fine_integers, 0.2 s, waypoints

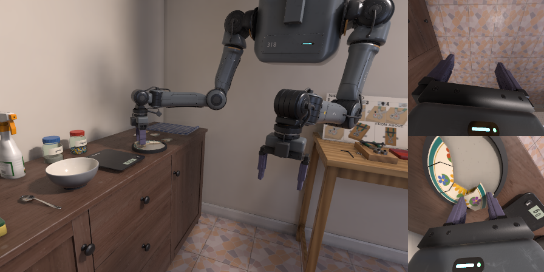R 313 -588 851, 0 -1 -100, 48 88 0, 47. L 454 96 905, 0 0 -100, 0 100 0, 94. Base. Camera 1053 193 1171, -84 -48 -26, -51 86 5
31271,-58827,85148,7810,30414,-85,4722,45419,9635,90533,4,-31405,-14,9400,0,0,0

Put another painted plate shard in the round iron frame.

30591,-55675,84549,11333,29292,-87,3607,45451,9542,90533,2,-31415,0,9400,0,8,5
